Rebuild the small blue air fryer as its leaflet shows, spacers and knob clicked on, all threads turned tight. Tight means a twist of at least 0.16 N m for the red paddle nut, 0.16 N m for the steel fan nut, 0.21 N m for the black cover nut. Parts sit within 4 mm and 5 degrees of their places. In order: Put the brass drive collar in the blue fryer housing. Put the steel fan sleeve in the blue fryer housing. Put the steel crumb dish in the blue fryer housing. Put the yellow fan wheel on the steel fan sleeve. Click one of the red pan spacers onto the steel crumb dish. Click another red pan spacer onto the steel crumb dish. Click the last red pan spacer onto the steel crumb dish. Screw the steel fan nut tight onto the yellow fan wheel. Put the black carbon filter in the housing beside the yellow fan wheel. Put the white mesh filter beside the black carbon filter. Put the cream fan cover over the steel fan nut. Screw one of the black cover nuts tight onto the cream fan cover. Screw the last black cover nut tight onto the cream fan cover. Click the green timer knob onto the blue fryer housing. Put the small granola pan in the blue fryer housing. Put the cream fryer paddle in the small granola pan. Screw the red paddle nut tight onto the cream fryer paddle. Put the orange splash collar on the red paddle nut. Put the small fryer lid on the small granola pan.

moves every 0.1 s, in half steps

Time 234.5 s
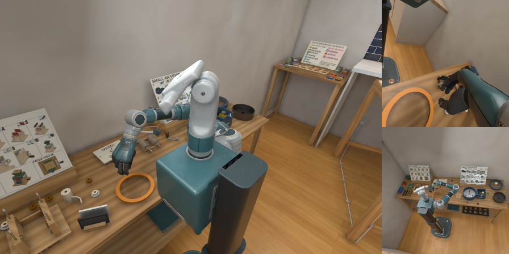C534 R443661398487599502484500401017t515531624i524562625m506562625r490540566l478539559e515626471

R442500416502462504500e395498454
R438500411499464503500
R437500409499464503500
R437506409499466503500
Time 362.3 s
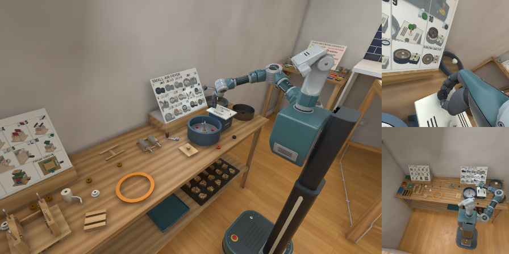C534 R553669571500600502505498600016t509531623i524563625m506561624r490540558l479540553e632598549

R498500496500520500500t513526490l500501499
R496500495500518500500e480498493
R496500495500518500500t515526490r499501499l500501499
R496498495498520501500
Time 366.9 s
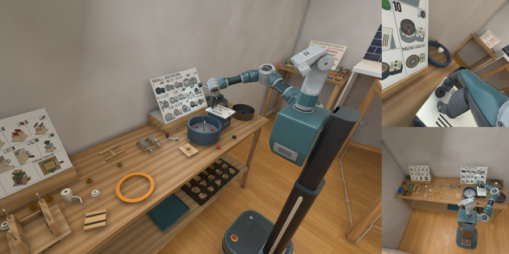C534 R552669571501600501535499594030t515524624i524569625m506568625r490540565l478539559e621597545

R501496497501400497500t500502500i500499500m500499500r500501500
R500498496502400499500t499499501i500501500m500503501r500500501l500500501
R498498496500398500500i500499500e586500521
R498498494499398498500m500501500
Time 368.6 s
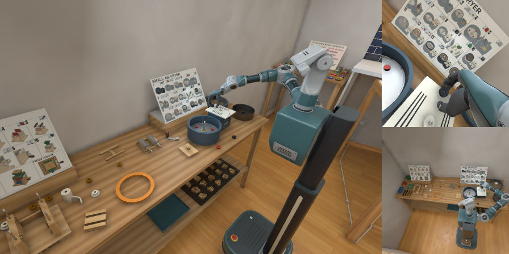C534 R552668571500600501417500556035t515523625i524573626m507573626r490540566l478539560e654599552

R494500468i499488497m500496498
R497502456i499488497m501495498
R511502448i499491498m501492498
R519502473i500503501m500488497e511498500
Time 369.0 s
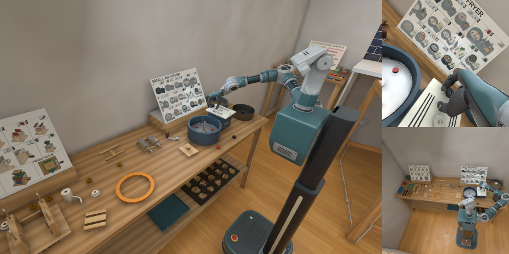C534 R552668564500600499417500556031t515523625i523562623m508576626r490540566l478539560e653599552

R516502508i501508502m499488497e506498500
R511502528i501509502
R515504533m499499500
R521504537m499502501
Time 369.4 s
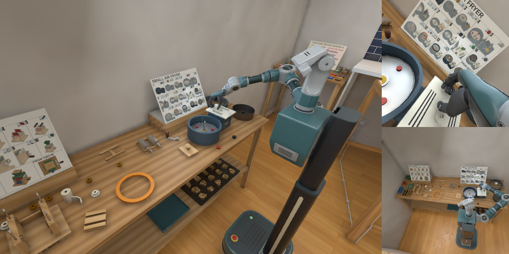C534 R553668564500600499416500555029t515523625i524570625m508563623r490540566l478539560e655598552

R528504543m498504501
R534506547m498506502
R538506545m497507502
R508506546m496507502
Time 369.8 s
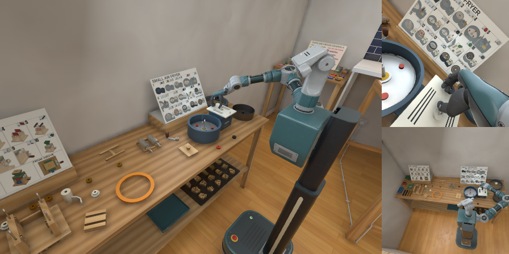C534 R557667568499600499416500554029t515524624i524571625m509566623r490540566l478539560e659600552

R466508548m496507502e451500501
R456508540m495509503e444498499
R474506511m496514505e467494498
R493506492m496517506e487498499
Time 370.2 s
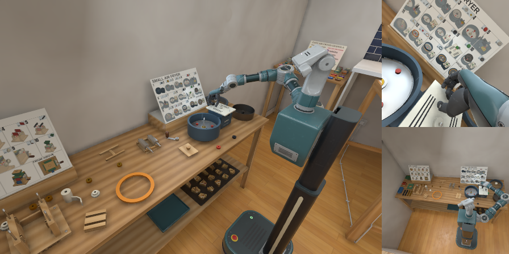C534 R551667573500600499417500556027t515523625i524571625m505560621r490540566l478539560e652599552

R495510487m497520507
R485502478m501503501
R480496478m503496499
R501496465m503493498
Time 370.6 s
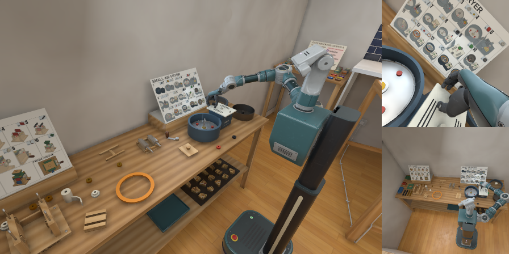C534 R548669570500600499418501557036t515523625i524571625m504576627r490540566l478539560e649599552

R535498447
R543498461m501498499
R525498498
R509500522e506498500
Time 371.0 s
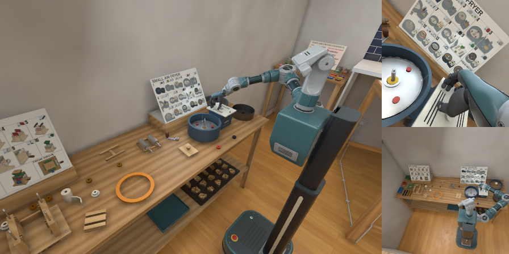C534 R554668564500600499418501557033t515523625i524571625m506571625r490540566l478539560e655599552

R510502524
R515500520
R517498521
R521498520
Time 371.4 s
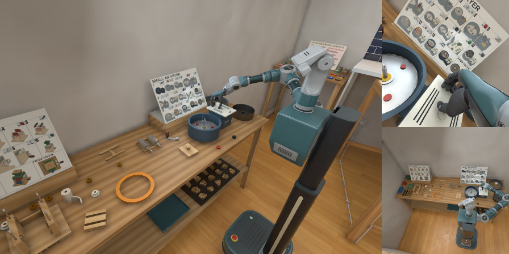C534 R556669569500600498418501557033t516523625i524571625m507571625r490540566l478539560e657599552

R525500520
R500502526
R460504535t496496500
R453504528t497497500
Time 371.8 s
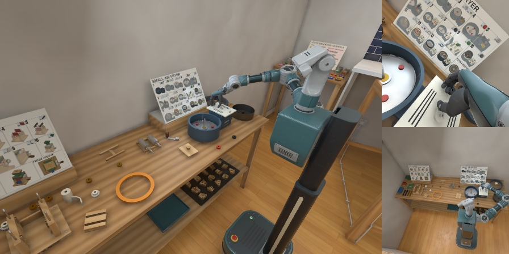C534 R554668572500600498417501556028t515524624i524571625m507561622r490540566l478539560e655600552

R473504509t499499500m499512504e467494498
R493508492m499516506
R490502476t501500500
R484494472m500501500
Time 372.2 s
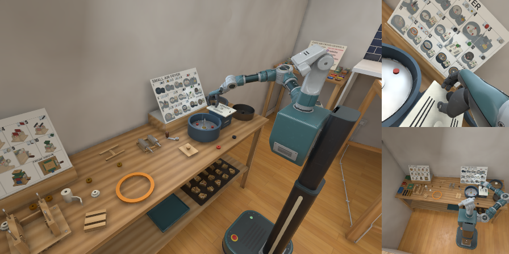C534 R551669573501600498418501557035t514522624i524571625m506574626r490540566l478539560e651599552

R478496479m500497499
R496498484
R523500487
R533498495
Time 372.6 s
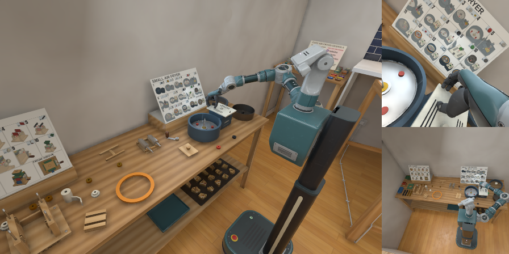C534 R550669569501600499418501557034t515522624i524571625m506572625r490540566l478539560e651598552

R523498504
R509498505
R501500502
hold
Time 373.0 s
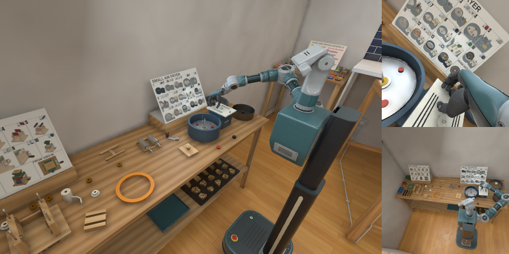C534 R553669570500600499418501557034t515522624i524571625m506571625r490540566l478539560e653599552

hold
R501498497
hold
hold
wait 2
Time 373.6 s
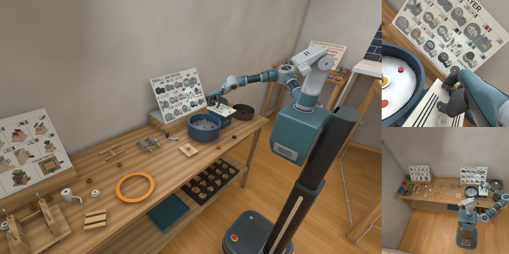C534 R553669570500600499418501557034t515522624i524571625m506571625r490540566l478539560e653599552

hold
hold
hold
hold
hold
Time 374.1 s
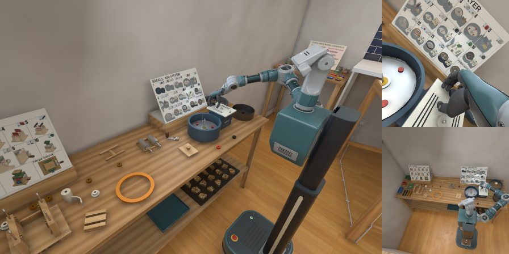C534 R553669570500600499418501557034t515522624i524571625m506571625r490540566l478539560e653599552

hold
hold
hold
hold
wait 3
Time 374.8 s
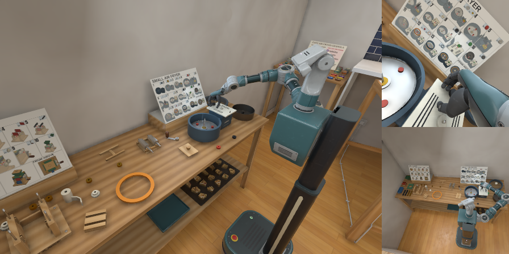C534 R553669570501600499418501557034t515522624i524571625m506571625r490540566l478539560e653599552

hold
hold
hold
hold
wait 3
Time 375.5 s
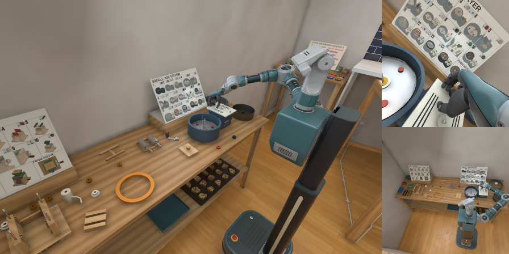C534 R553669570501600499418501557034t515522624i524571625m506571625r490540566l478539560e653599552

hold
hold
hold
hold
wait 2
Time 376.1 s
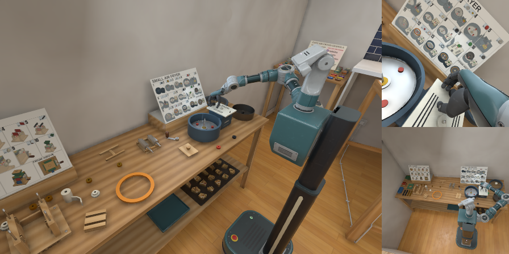C534 R553669570501600499418501557034t515522624i524571625m506571625r490540566l478539560e653599552

hold
hold
hold
hold
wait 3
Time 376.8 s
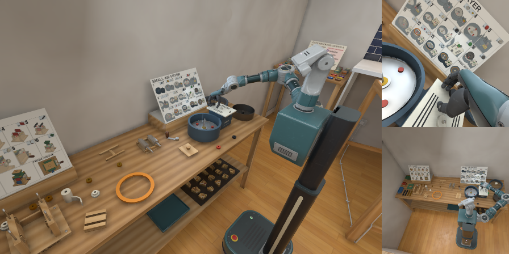C534 R553669570500600499418501557034t515522624i524571625m506571625r490540566l478539560e653599552

hold
hold
hold
hold
hold
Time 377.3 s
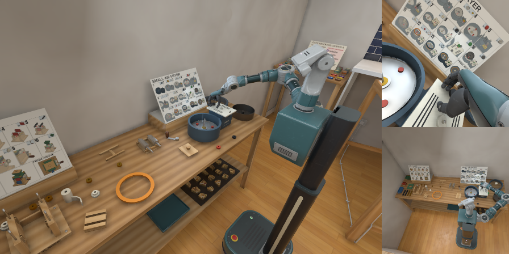C534 R553669570500600499418501557034t515522624i524571625m506571625r490540566l478539560e653599552

hold
hold
hold
hold
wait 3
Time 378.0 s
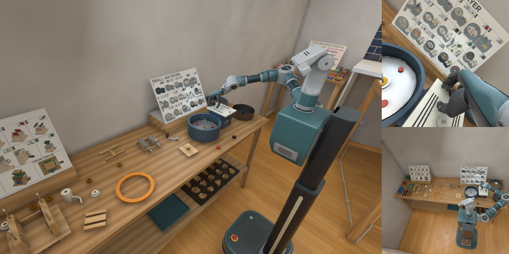C534 R553669570500600499418501557034t515522624i524571625m506571625r490540566l478539560e653599552

hold
hold
hold
hold
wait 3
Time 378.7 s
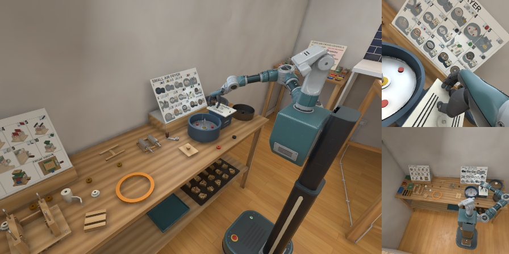C534 R553669570500600499418501557034t515522624i524571625m506571625r490540566l478539560e653599552

hold
hold
hold
hold
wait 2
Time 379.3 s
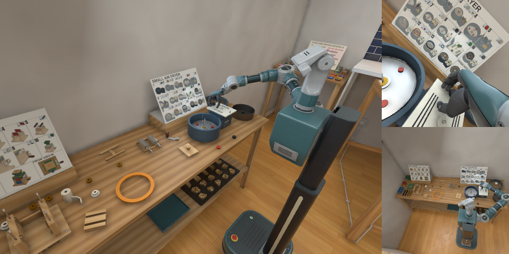C534 R553669570500600499418501557034t515522624i524571625m506571625r490540566l478539560e653599552

hold
hold
hold
hold
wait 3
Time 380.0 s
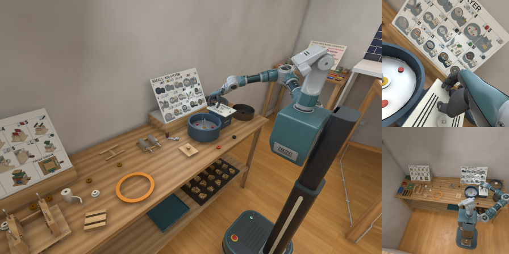C534 R553669570501600499418501557034t515522624i524571625m506571625r490540566l478539560e653599552

hold
hold
hold
hold
hold
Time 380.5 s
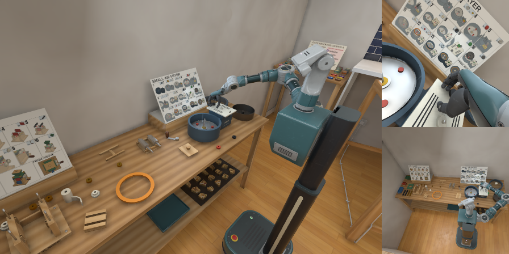C534 R553669570501600499418501557034t515522624i524571625m506571625r490540566l478539560e653599552

hold
hold
hold
hold
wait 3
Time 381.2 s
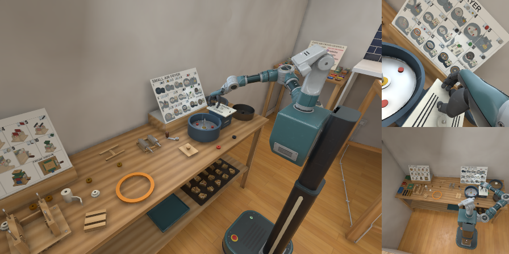C534 R553669570501600499418501557034t515522624i524571625m506571625r490540566l478539560e653599552

hold
hold
hold
hold
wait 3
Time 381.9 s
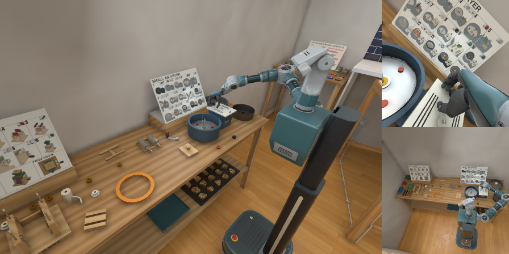C534 R553669570501600499418501557034t515522624i524571625m506571625r490540566l478539560e653599552

hold
hold
hold
hold
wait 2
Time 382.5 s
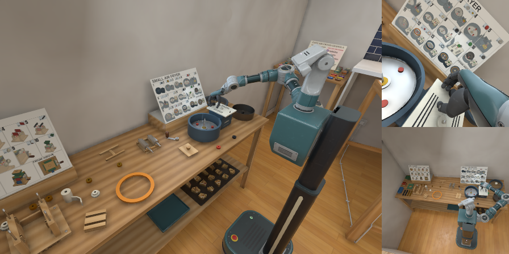C534 R553669570500600499418501557034t515522624i524571625m506571625r490540566l478539560e653599552

hold
hold
hold
hold
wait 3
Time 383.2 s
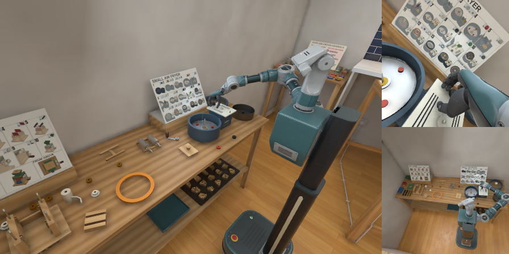C534 R553669570501600499418501557034t515522624i524571625m506571625r490540566l478539560e653599552

hold
hold
R492498501t500498500i500503500m500502500
R485498506
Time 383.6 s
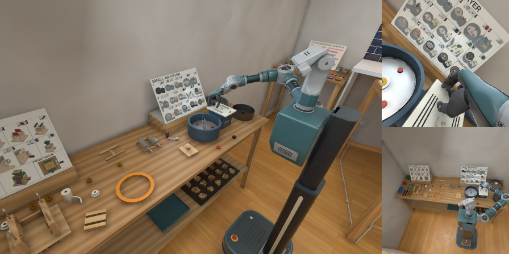C534 R552669571500600499418501557036t515522624i524572625m506572625r490540566l478539560e653599552

R485498510i500502500
R490498513
R498498516503498501500
R507498517e500498500
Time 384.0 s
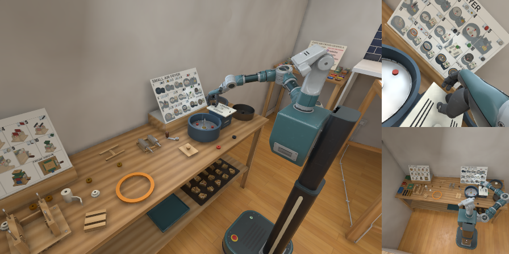C534 R550669574500600500418501557038t515521624i524573625m506573625r490540566l478539560e651599552

R514498518
R513498516
R513500516
R510500513
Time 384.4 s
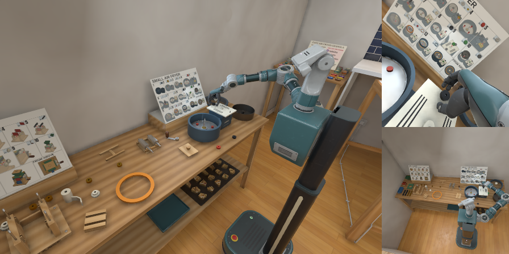C534 R553669578500600500418500557038t515521624i524573625m506573625r490540566l478539560e653599552

R507500506
hold
hold
hold
hold
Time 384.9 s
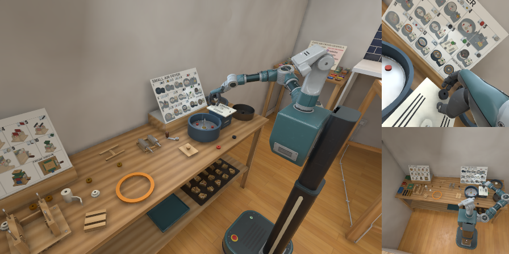C534 R553669579500600500418500557038t515521624i524573625m506573625r490540566l478539560e653600552

hold
hold
hold
hold
R499498498t500504500i500497500m500497500
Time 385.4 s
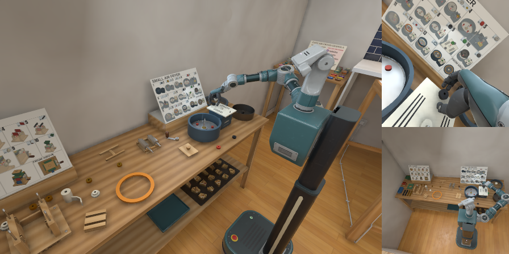C534 R553669579500600500418500557038t515521624i524573625m506573625r490540566l478539560e653600552

R497498499t500506500i500496500m500495500
Ri500496500
Rt500505500i500496500m500495500
Rt500504500i500496500m500495500
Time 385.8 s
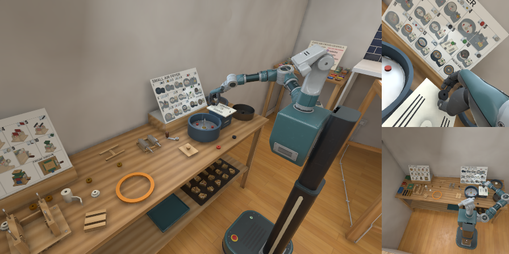C534 R553669579500600500418500557026t515527624i524568625m506567625r490540566l478539560e653600552

Rt500504500i500496500m500495500
Rt500499500i500496500m500495500
R499498498502502499500i500496500m501500500
R499498498502510499500t500502499i499500500m500499499
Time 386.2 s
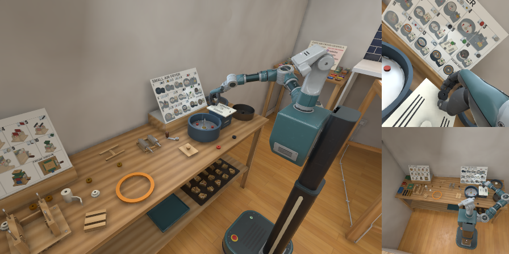C534 R553669580500600500418500558024t515526625i524564625m506564626r490540566l478539560e653600552

R500498496500520500500t501514497i499497499m500495498r500500498l501500499
R500498496500526500500t502524493i499492498m499490496r500500497l501500497
R500498496500528500500t502522493i499492497
R499498498500528500500i499491497m500490496r500500497
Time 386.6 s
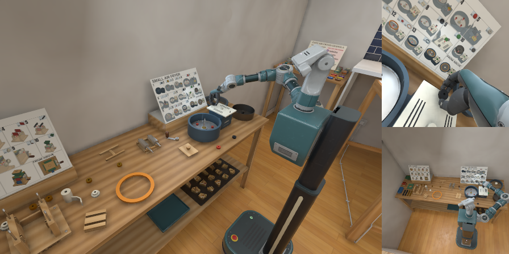C534 R553669579500600500430500572020t513530624i524564625m506564625r490540563l479539557e651599552

R499498498500528500500t505522492i498490496m500488495r500500497l500500498
R499498498500528500500t506525491i498490497m500486495l500500498e481492497
R501498497500528500500t507528490i498489497m499485494r500500497l501500498
R501498497500528500500r500500497l501501498
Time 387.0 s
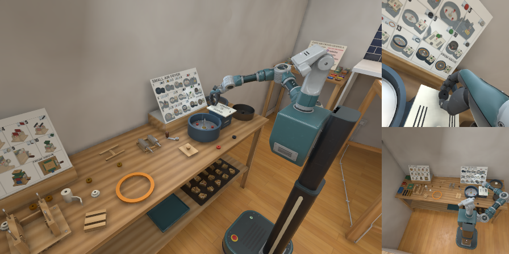C534 R553669579500600500446500584019t513530624i524562625m507565626r490540560l479540555e647597552

R502498499500526500500m498484493l500501498
R502498499502518499500r500501497l500500498
Rt509528490l500500498
R504498498
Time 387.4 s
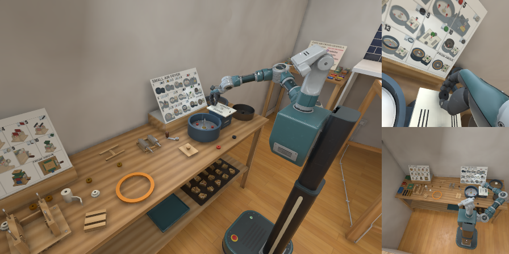C534 R552669579500600500454500589018t512530624i524561625m506565626r491541557l479540552e645597551

hold
Rt509528489r499501499l500501499
R501498497500500500500
hold
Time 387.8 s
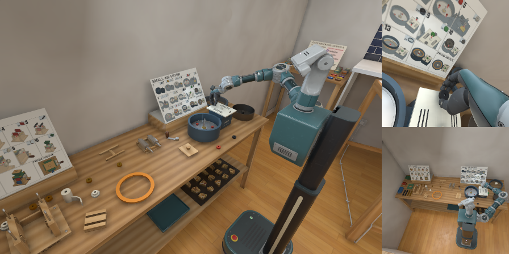C534 R553669579500600500454500589018t513530624i524562625m506565626r490541556l478541551e645597551

R501498497r500502500l500501499
hold
Rt507522492i498492497m500486494r500501500
Rt502509498i499497499m500495498r500499500
Rt500499500i500501500m500501500l500499501
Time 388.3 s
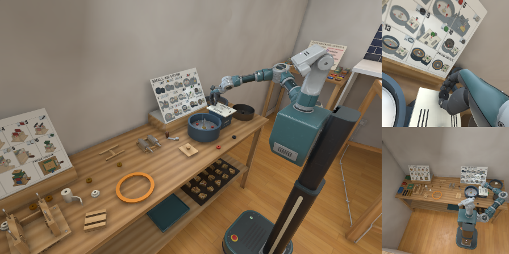C534 R553669579500600500454500589019t514530624i524562625m507565626r490543556l478542551e645597551

Rt500499500i500501500
Rt500498500i500502500m499501500
Rt500498500i500502500m500502500
Rt500495500i500505500m500505500r500499501l501500501
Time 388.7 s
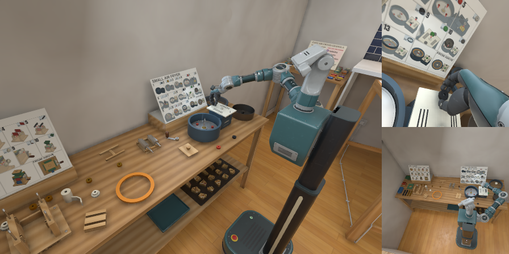C534 R553669579500600500454500589024t514527624i524565625m506567626r490542556l478541551e645597551

Rt501495500i500506500m500504500r500498503
Rt501497500i500504500m500501499r500499506l501499505
Rl500499504
Rr500500503
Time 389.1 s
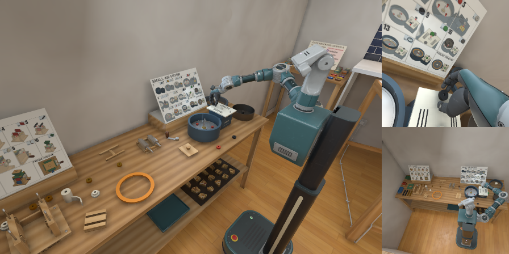C534 R553669579500600500454500589032t514523624i524570625m506570625r490540562l479540555e645597551

R501488497r500500502l500500502
R504478498r500500502
R504466498r500500502l500500502
R503462497r500500502
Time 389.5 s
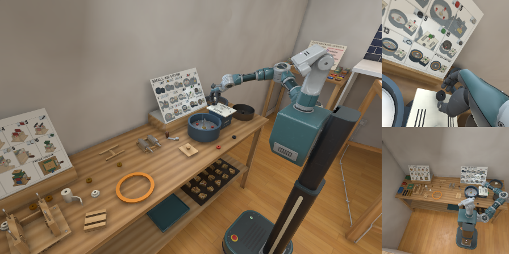C534 R553665579500600500454500589032t514523624i524570625m506570625r490540564l478540557e646596551

R500472496r500500502l500500501
Rl501500501
R499498498
hold
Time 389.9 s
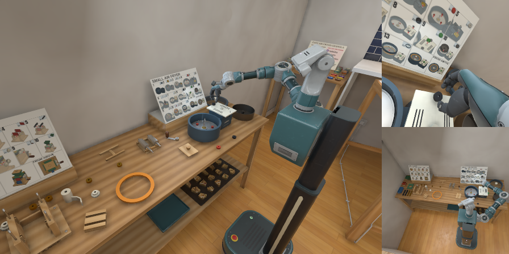C534 R553661579500600500454500589032t514523624i524570625m506570625r490540566l479540559e646594551

R500500496t501498500i500503500m500503500l500499501
R510500477500494500500t501494500i500506500m500506500
R519500458500486500500
R528496441500476500500t500496500e541492501
